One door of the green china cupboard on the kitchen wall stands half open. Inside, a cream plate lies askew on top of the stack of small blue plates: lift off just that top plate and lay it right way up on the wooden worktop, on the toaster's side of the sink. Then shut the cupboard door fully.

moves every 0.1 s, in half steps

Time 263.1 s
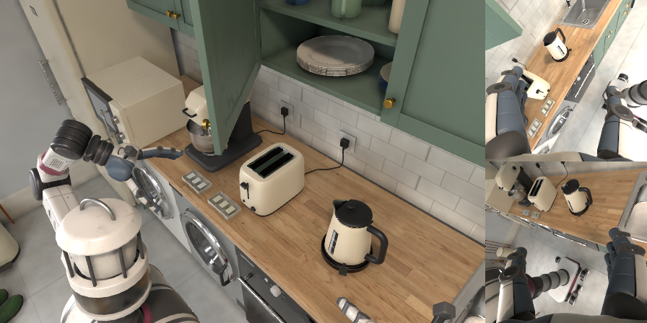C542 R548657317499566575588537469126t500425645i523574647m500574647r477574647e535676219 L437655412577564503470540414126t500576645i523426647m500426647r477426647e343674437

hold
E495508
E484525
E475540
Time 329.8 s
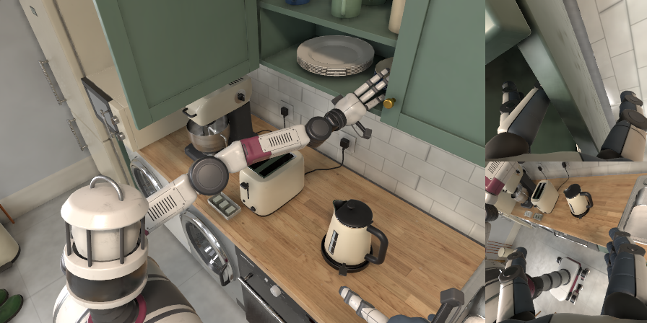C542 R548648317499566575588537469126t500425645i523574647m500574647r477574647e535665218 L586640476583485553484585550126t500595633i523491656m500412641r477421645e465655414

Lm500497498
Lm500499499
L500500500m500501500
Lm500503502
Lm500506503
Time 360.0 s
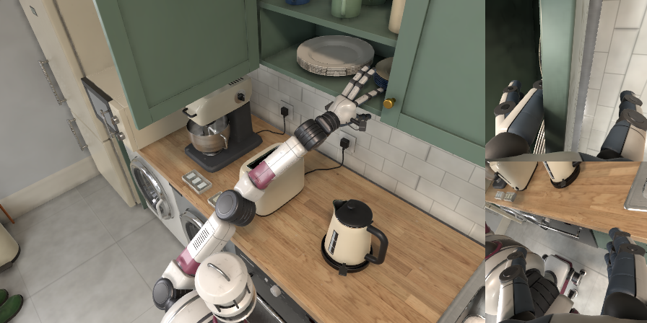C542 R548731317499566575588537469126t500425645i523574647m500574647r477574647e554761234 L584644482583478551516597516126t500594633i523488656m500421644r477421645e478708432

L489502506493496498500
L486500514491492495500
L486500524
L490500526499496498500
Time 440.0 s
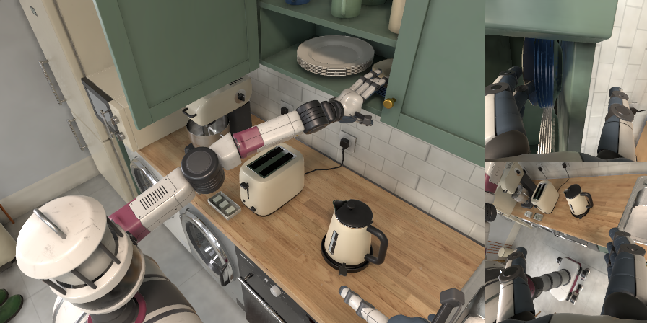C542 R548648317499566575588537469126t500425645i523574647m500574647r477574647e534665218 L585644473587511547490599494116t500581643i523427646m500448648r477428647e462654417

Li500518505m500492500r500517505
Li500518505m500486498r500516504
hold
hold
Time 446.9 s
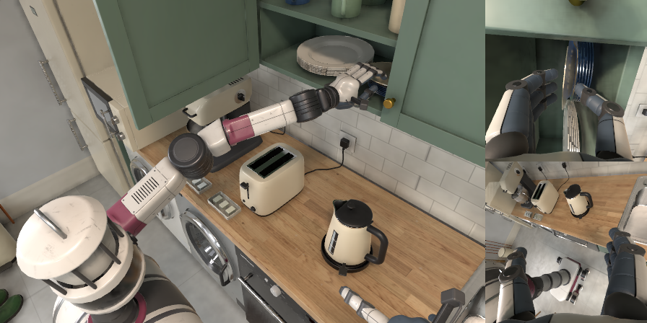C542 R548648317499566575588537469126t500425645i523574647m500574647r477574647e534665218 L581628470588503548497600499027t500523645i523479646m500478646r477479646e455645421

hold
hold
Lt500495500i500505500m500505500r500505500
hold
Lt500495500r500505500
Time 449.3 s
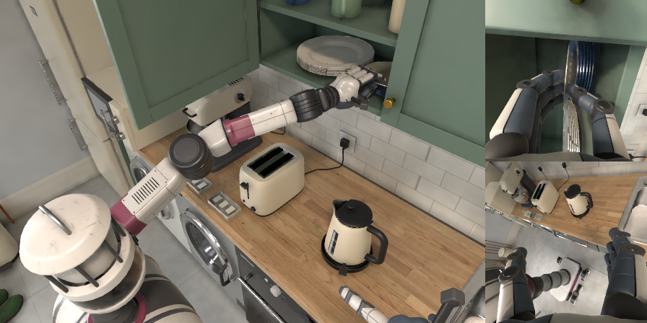C542 R548648317499566575588537469126t500425645i523574647m500574647r477574647e534665218 L581628471588503548497600499000t500508644i523491646m500493646r477492646e456645421

E516593
E518606
E517600
E513575
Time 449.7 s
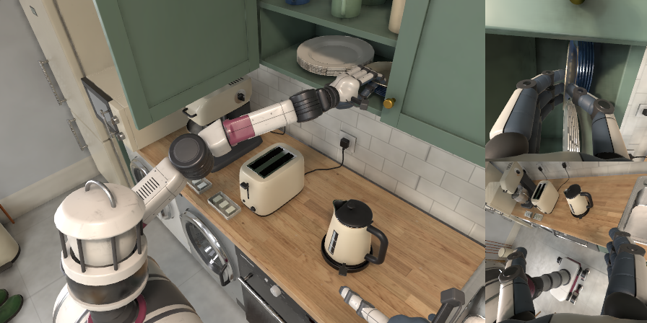C542 R548648317499566575588537469126t500425645i523574647m500574647r477574647e534665218 L581628471588503548497600499000t500508644i523491646m500493646r477492646e456645421

hold
hold
hold
hold
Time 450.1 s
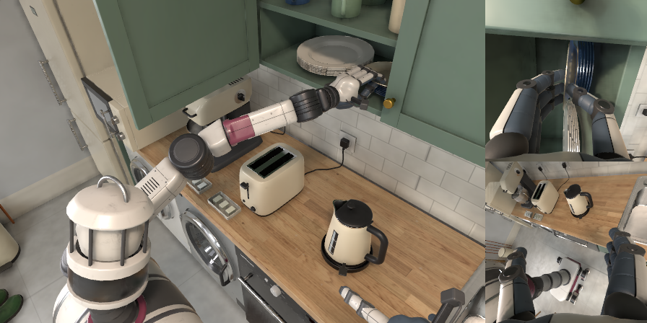C542 R548648317499566575588537469126t500425645i523574647m500574647r477574647e534665218 L581628471588503548497600499000t500508644i523491646m500493646r477492646e456645421

hold
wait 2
L500498500501500497500
L500496500501502494500
L498488501503502491500
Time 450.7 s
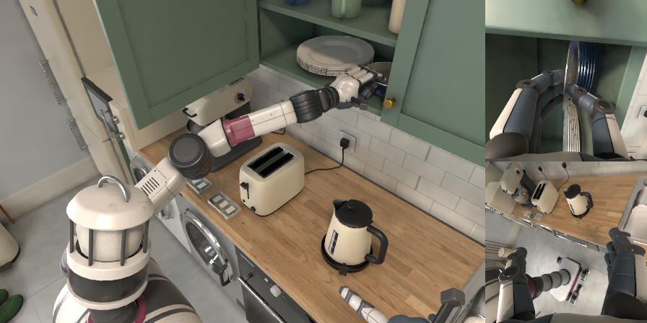C542 R548648317499566575588537469126t500425645i523574647m500574647r477574647e534665218 L581627471588501548499600499000t500508644i523491646m500492646r477492646e455645421

L496480501507500486500
L489476502511500481500
L484476505511500481500
L469476515510500482500t500475485i500517492m500517491r500518491
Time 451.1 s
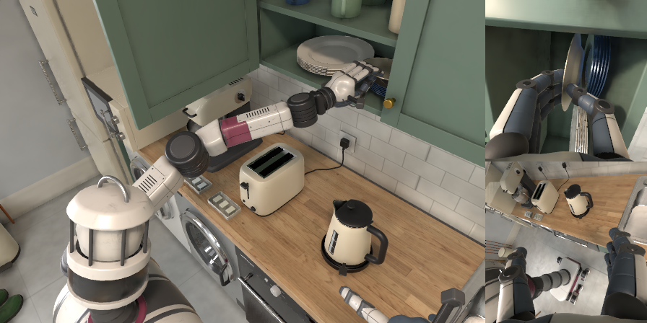C542 R548648317499566575588537469126t500425645i523574647m500574647r477574647e534665218 L578623471587487547511599506000t500508644i523490647m500492647r477491647e452646425

L456478517509498485500
L444482513507492488500e452520551
L442490502504488492500
L448494486502484496500
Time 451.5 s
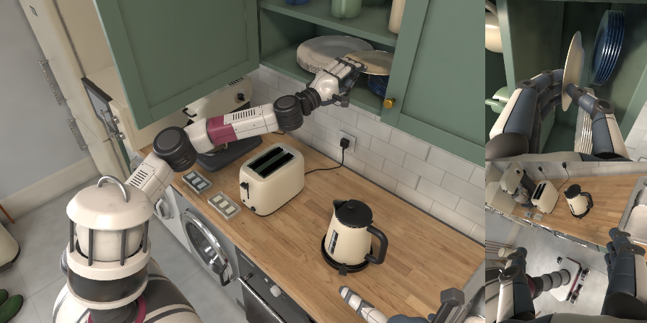C542 R548648317499566575588537469126t500425645i523574647m500574647r477574647e534665218 L566620474583480552518598510000t500508644i523490647m500492647r477492647e442650435

L453496471502480499500
L457498464502478499500
L459500460500478500500
L460500457501478502500e493490500
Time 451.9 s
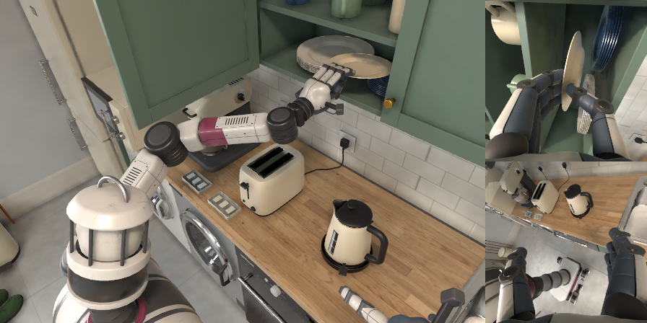C542 R548648317499566575588537469126t500425645i523574647m500574647r477574647e534665218 L557619466574479564516598513000t500508644i523490647m500492647r477492647e436647438

L462500453501480502500
L471500457500484500500
L481500464502486499500t500476486i500518491m500518491
L491500479
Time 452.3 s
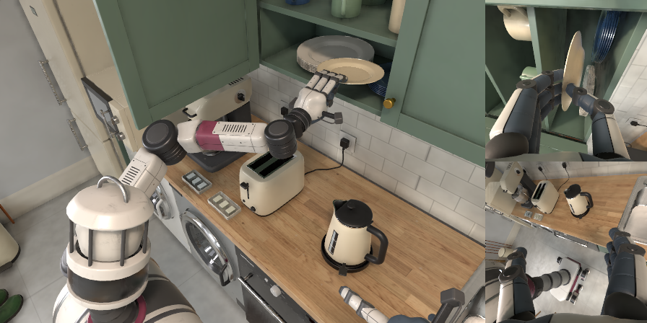C542 R548648317499566575588537469126t500425645i523574647m500574647r477574647e534665218 L551619458566479572515598515000t500508644i523490647m500492647r477492647e436645437

hold
hold
hold
L486502478502494499500
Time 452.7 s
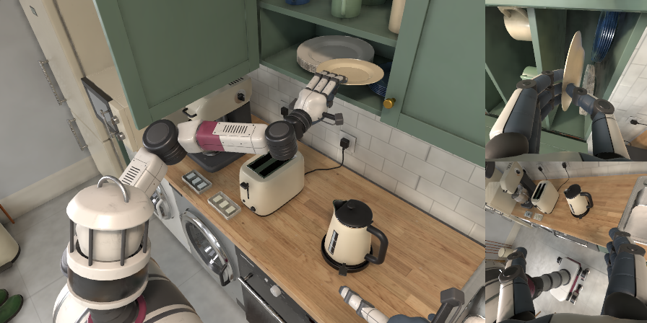C542 R548648317499566575588537469126t500425645i523574647m500574647r477574647e534665218 L550619457565479573514598515000t500508644i523490647m500492647r477492647e436644437

L468504454503488501500
L454506430503488501500e500486493
L448510417500488500500e503490493
L450526416500490500500
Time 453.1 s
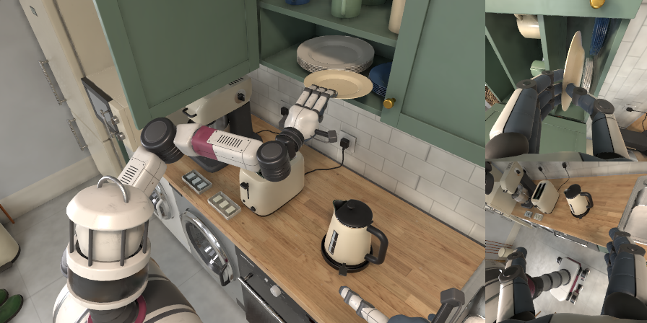C542 R548648317499566575588537469126t500425645i523574647m500574647r477574647e534665218 L540622442559479578512598517000t500508644i523490647m500492647r477492647e436642436

L456544419
L461562430
L463576440502502499500e511524505
L467586453502504499500e509534511
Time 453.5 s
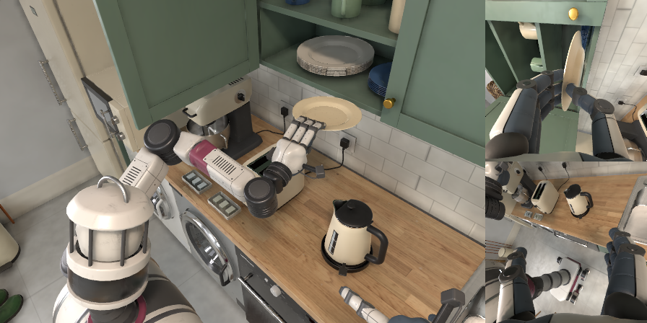C542 R548648317499566575588537469126t500425645i523574647m500574647r477574647e534665218 L532636428560479577512598517000t500508644i523490647m500492647r477492647e438643436

L470594465499506498500e505540516
L471598474499508498500t500477487i500519491e502544518
L469600482500510500500e496546519
L468600492502510499500e492546520
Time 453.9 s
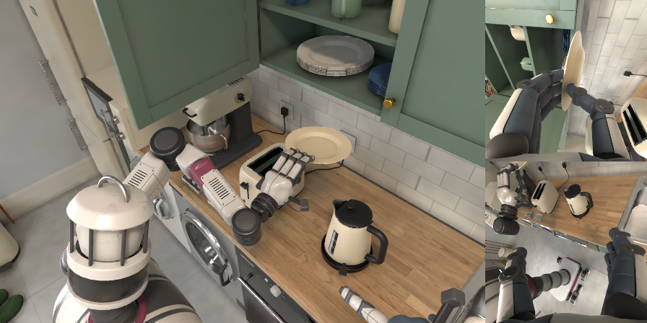C542 R548648317499566575588537469126t500425645i523574647m500574647r477574647e534665218 L525657423565479573514598516000t500508644i523490647m500492647r477492647e438652439

L466600499502508499500e488550522
L466600503500508500500e487552520
L467600505500510500500e483552521
L468600509500510500500e482552517
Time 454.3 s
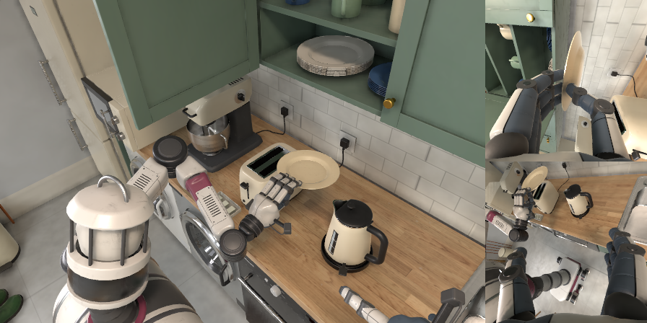C542 R548648317499566575588537469126t500425645i523574647m500574647r477574647e534665218 L518679423570479569515598515000t500508644i523490647m500492647r477492647e435663444

L468600509500508500500e482550517
L469598511500508500500e479552516
L470598513500508500500e478552514
L469598515499508503500e475550514
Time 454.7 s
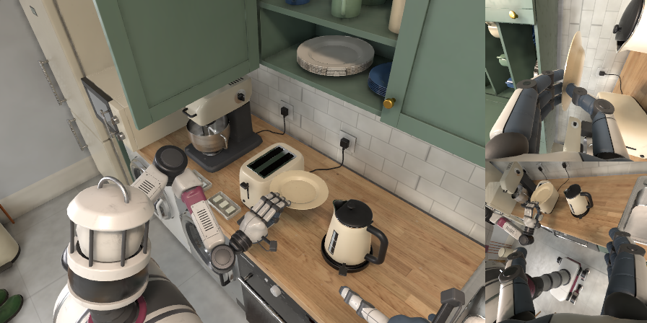C542 R548648317499566575588537469126t500425645i523574647m500574647r477574647e534665218 L511700426574480564515598513000t500508644i523490647m500492647r477492647e430674447

L470598517499508503500e474546512
L474598519498508501500e477548508
L479600519498508504500e479548504
L482600519496508505500t500477488i500519490m500519490
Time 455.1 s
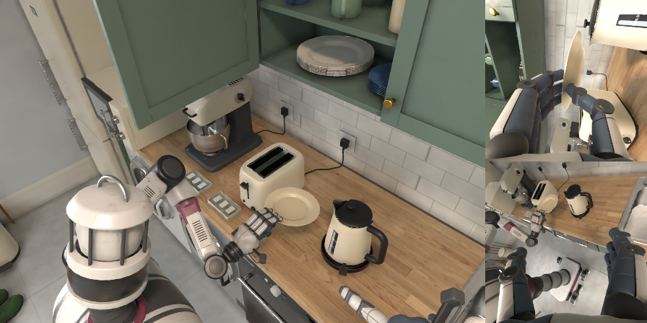C542 R548648317499566575588537469126t500425645i523574647m500574647r477574647e534665218 L507719429578483560513598511000t500508644i523490647m500492647r477492647e425685449

L484600523494506506500
L487598523494506509500
L488598522493506512500
L492598524492502513500e491536497
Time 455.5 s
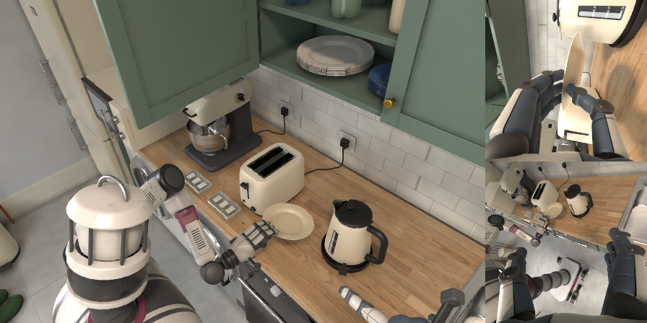C542 R548648317499566575588537469126t500425645i523574647m500574647r477574647e534665218 L504744434582492557506600505000t500508644i523491647m500492647r477492647e423693449

L496594524489500517500e492534496
L502576521489500517500
L504554517492500513500
L503528508494500506500
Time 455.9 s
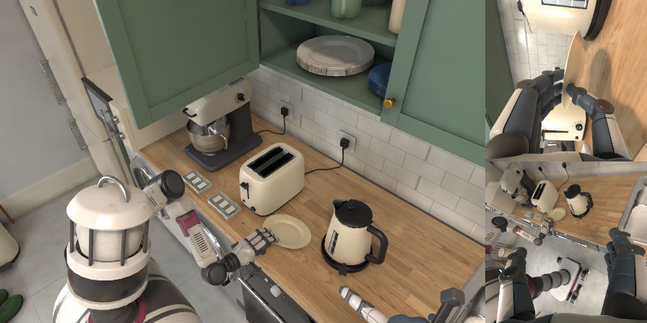C542 R548648317499566575588537469126t500425645i523574647m500574647r477574647e534665218 L504759439582504557496600498000t500508644i523491647m500492647r477492647e422698448

hold
hold
hold
hold
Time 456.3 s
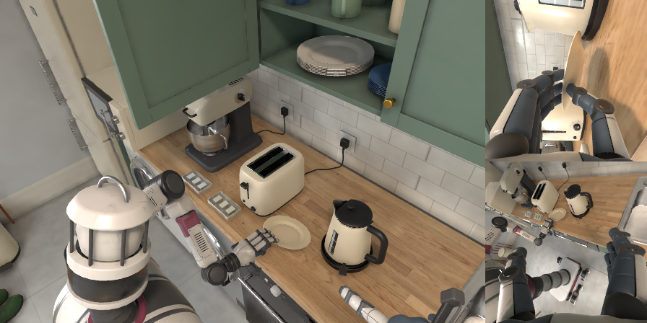C542 R548648317499566575588537469126t500425645i523574647m500574647r477574647e534665218 L504760439582505557496600497000t500508644i523491647m500492647r477492647e422698448

hold
hold
L500496500
hold
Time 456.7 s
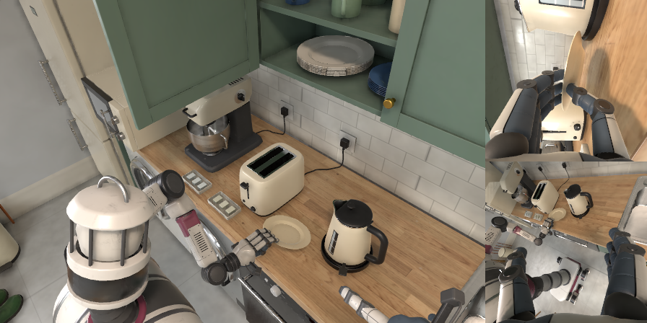C542 R548648317499566575588537469126t500425645i523574647m500574647r477574647e534665218 L504759439582505557496600497000t500508644i523491647m500492647r477492647e422698448

hold
hold
L500512500499500503500
L501522502496500505500t500478489i500519490
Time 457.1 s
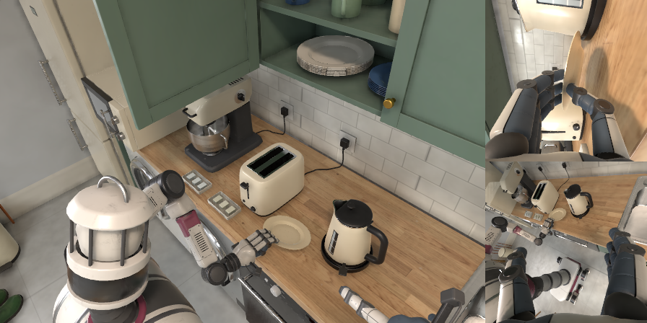C542 R548648317499566575588537469126t500425645i523574647m500574647r477574647e534665218 L504761439582507557494600496000t500508644i523491647m500492647r477492647e422698448

L502522503494500506500
L505518504496500508500
L504516502494500509500
L503514501494500509500
